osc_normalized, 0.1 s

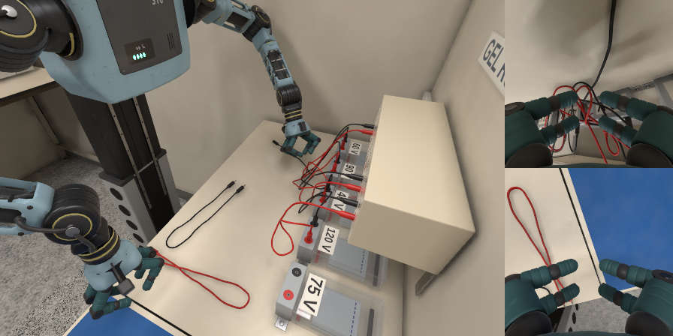R 280 -342 88, 15 0 -99, -31 -95 -5, 23, tips 19 -20 109, 19 20 109, -19 20 109, -19 -20 109. L 431 264 56, 45 -35 -82, 60 80 0, 24, tips 19 20 109, 19 -20 109, -19 -20 109, -19 20 109. Base. Camera 591 -441 580, -36 69 -63, 89 45 -2

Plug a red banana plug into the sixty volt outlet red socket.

[0.000, 0.000, 0.000, 0.000, 0.000, 0.000, 0.58, 0.000, 0.000, 0.000, 0.000, 0.000, 0.000, 0.000, 0.000, 0.000, 0.000, 0.000, 0.000, 0.013, -0.009, -0.024, 0.000, 0.000, 0.000, 0.56, 0.000, 0.000, 0.000, 0.000, 0.000, 0.000, 0.000, 0.000, 0.000, 0.000, 0.000, 0.000, 0.000, 0.000, 0.000]
